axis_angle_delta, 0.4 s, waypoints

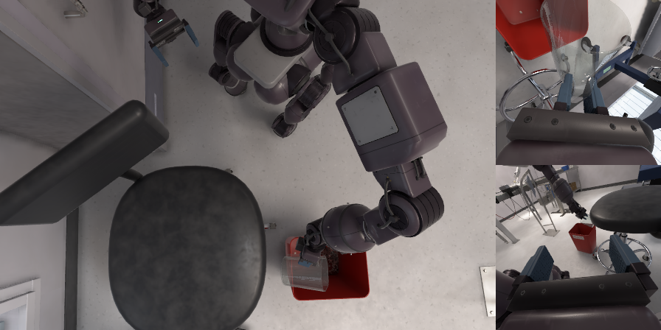R 398 -119 828, 25 96 -7, 96 -26 -6, 94. L 594 571 549, 53 27 -81, 75 31 59, 22. Camera 612 330 1695, -11 -10 -99, -66 75 0

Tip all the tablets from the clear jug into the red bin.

right position: -0.1 0.0 0.1
left position: 0.5 -3.6 6.0; rotation: 0.70 0.48 -0.53 18.0; gripper: 0.0
